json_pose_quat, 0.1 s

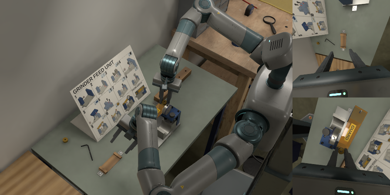R 493 49 123, 0 0 -100, 99 12 0, 24. L 528 410 188, 37 13 -92, -93 1 -37, 66. Camera 72 1131 1487, 28 -59 -76, -88 -48 4
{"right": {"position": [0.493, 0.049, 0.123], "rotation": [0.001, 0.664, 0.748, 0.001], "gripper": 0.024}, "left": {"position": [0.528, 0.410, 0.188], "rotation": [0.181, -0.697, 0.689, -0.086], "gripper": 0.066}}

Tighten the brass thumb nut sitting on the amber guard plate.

{"right": {"position": [0.493, 0.048, 0.124], "rotation": [0.001, 0.741, 0.671, 0.001], "gripper": 0.000}}
